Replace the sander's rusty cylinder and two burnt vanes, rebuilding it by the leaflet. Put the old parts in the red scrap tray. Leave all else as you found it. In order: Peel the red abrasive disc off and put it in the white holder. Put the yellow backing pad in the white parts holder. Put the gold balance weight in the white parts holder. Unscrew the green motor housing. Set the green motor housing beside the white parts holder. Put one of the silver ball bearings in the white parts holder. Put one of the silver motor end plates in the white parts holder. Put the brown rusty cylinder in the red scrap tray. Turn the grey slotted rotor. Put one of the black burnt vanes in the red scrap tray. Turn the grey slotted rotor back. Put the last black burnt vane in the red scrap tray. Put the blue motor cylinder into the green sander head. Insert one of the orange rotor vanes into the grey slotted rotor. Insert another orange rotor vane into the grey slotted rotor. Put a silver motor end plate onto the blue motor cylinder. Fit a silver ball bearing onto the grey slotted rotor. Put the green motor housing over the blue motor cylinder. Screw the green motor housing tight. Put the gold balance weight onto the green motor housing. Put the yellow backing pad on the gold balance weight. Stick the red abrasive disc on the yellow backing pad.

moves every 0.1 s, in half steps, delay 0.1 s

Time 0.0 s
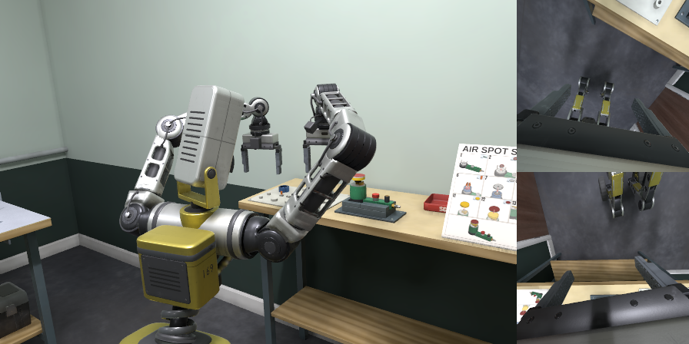C514 R543579550500600500412500547110e544547482 L497588605500600500588500453110e427548595

hold
R500496500 L500496500
R500488500e500488500 L500488500e500488500
R500478500e500476500 L500476500e500474500
R500468500e501466498 L500466500e500464500
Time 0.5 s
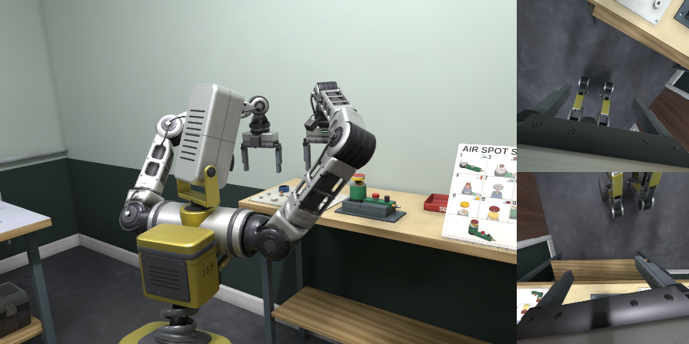C514 R543577551500600500412500547110e544546483 L497586605500600500588500453110e427547595

R500458500e500460500 L500458500e500460500
R500448500e498456503 L500450500e501458498
R500450500e498456503 L500450500e501460498
R500458500e499458502 L500456500e501460498
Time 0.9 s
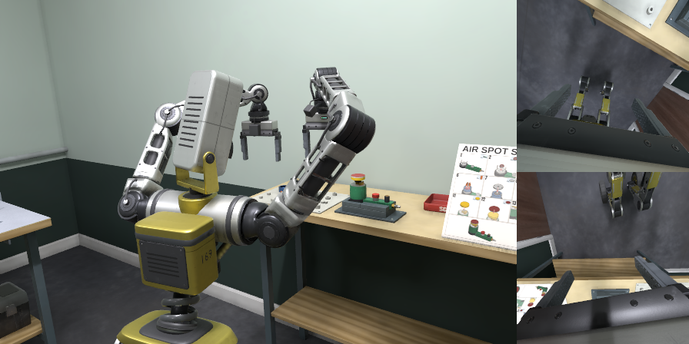C514 R543566550500600500412500547110e544537483 L497576605500600500588500453110e427538594

R500460500e500460500 L500462500e500460500
R500462500e501460498 L500464500e499460502
R500462500e501460498 L500462500e499460502
R500460500e500460500 L500460500e500460500
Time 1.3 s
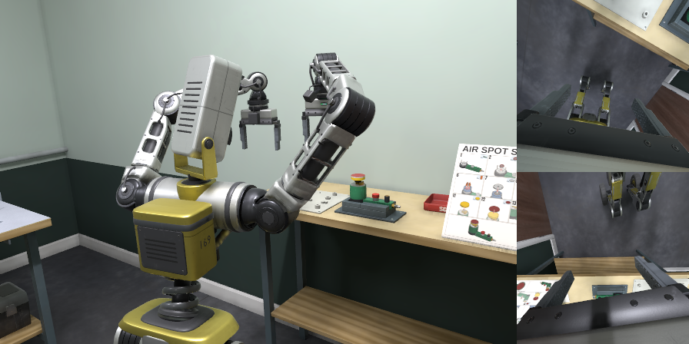C514 R543558550500600500412500547110e544528483 L497567605500600500588500453110e427529594

R500458500e500460500 L500458500e501460498
R500460500e500460500 L500458500e501460498
R500460500e500460500 L500460500e500460500
R500462500e500460500 L500462500e499460502
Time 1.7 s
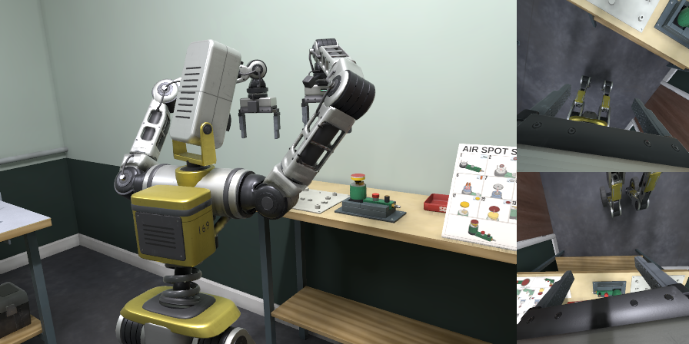C514 R543548550500600500412500547110e544519483 L497558605500600500588500453110e427520594

R500462500e500460500 L500462500e500460500
R500462500e500460500 L500462500e500460500
R500460500e500460500 L500460500e500460500
R500460500e500460500 L500460500e500460500
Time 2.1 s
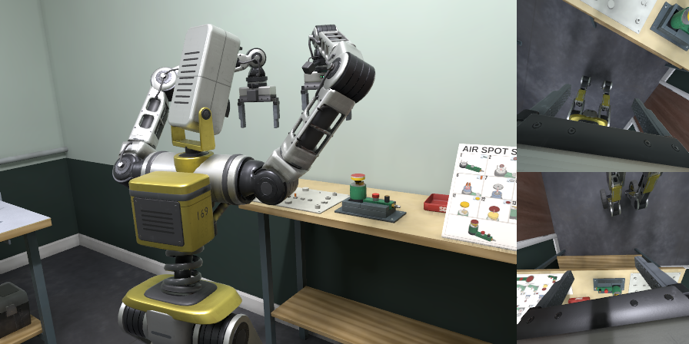C514 R543540550500600500412500547110e544510483 L497549605500600500588500453110e427511594

R500466500e501462498 L500466500e499460502
R500476500e505466496 L500476500e498464503
R500488500e504480498 L500488500e498478503
R500496500
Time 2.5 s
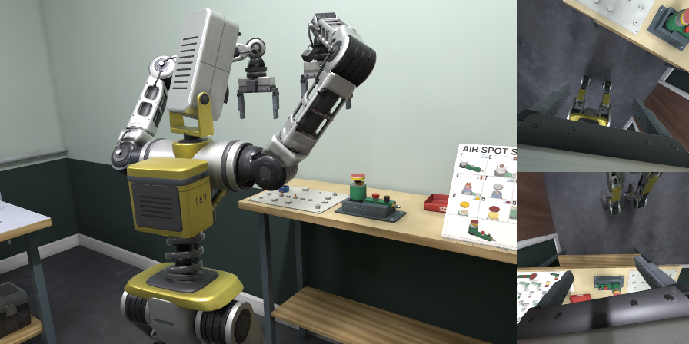C514 R543533550500600500412500547110e544502482 L497543605500600500588500453110e427502595

hold
hold
L500498500
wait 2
R497500500500500503500
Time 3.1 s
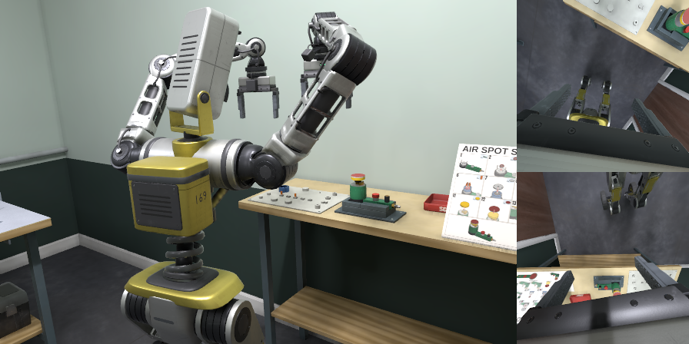C514 R543533550500600500412500547110e544501482 L497542605500600500588500453110e427501595

R493502502504502505500
R489502504507506510500
R485502503509508515500e500506487
R481504505511508519500e499506484
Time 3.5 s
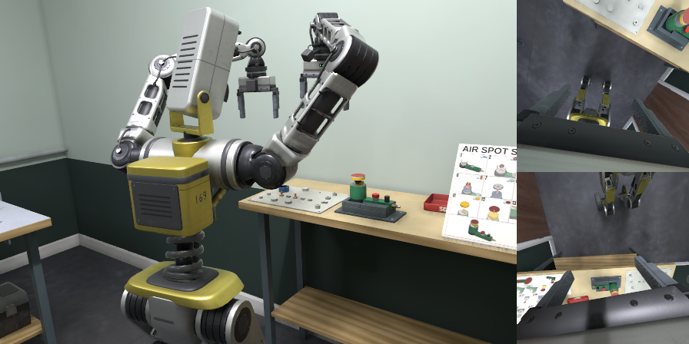C514 R541533551494600503413493550110e545502482 L497542605500600500588500453110e427501595

R475502506512510524500e503510482
R471498508514512528500e506512479
R466494512517514533500e506514476
R462490513518518539500e507518475
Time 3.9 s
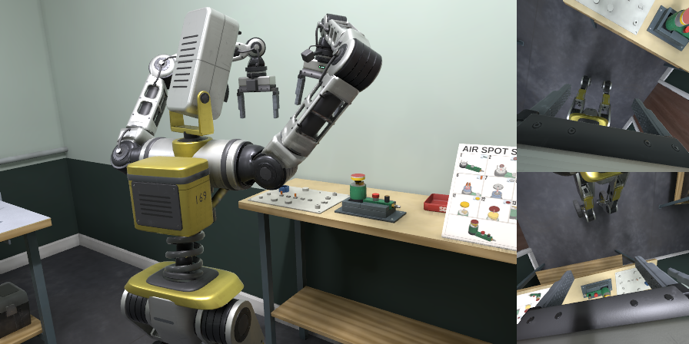C514 R535533553476596514421472555110e545504477 L497542605500600500588500453110e427501595

R461484515517520543500e508522473
R461474515517522551500e511524473
R459462517517522556500e510526470
R464452518516524561500e510530470
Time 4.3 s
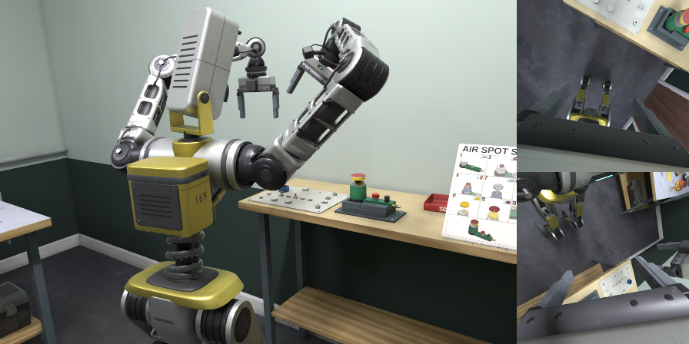C514 R526529556447579532447440560110e547509472 L497542605500600500588500453110e427502595

R469442517514526567500e513534470
R478432516511526574500e515538471
R491422515509526580500e514540473
R505416514504526586500e515542474
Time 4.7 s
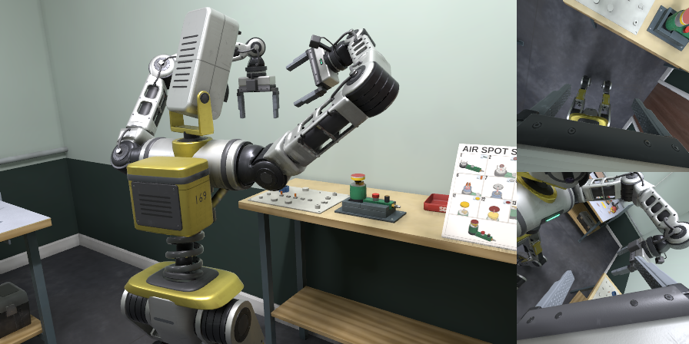C514 R520515560423539551499419559110e550516465 L497542605500600500588500453110e427502595

R523414510499522590500e518544476
R541416509495518595500e519548479
R558422510490516601500e519552482
R577436511484512606500e519552485
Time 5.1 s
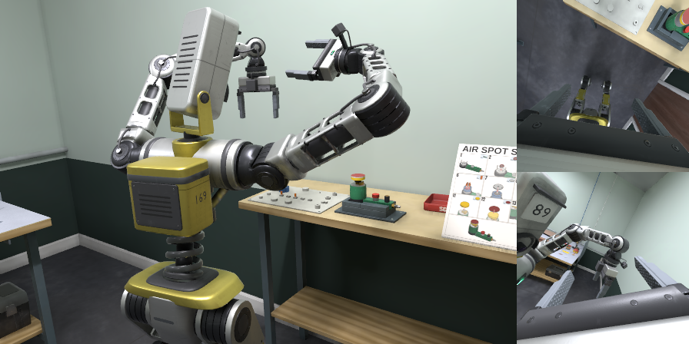C514 R527496562425484565561444556110e554525460 L497543605500600500588500453110e427501595

R596456516478506614500e520554490
R612482525470500621500e522556494
R619512536462494625500e523558500
R614546545456492623500e522556504
